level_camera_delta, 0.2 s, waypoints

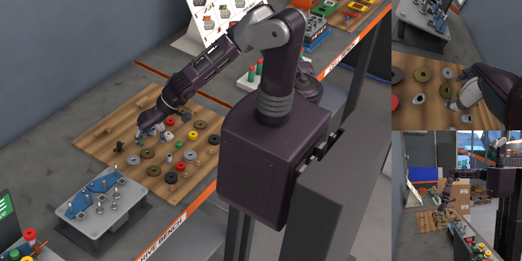R -97 1055 1128, 0 100 0, -97 0 -24, 32, tips 13 9 104, 13 70 105, 5 37 63, -8 34 56, -18 33 50. Base. Camera 1990, 2 67 75, 100 -3 0

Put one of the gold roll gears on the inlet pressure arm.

R492504496500506501499t500500500i500500500m500501500r500500500l500499500 B500500500
